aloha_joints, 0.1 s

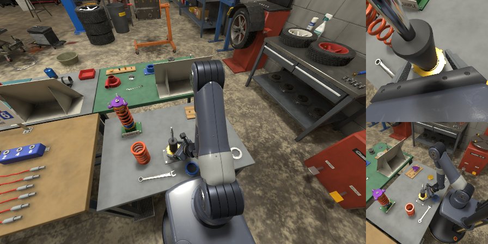R joints 7 58 133 136 55 -10, 382 85 81, 55 50 -67, 68 -74 0, 91. Torso joints 523. Base. Head -16 52. Camera 14 133 802, 60 -17 -79, -27 -96 0
[0.130, 1.009, 2.317, 2.382, 0.959, -0.179, 0.83, 0.523, 0.000, 0.000, 0.000, -0.272, 0.902]

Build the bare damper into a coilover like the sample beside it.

[0.158, 1.003, 2.295, 2.290, 0.936, -0.159, 0.94, 0.523, 0.000, 0.000, 0.000, -0.273, 0.902]
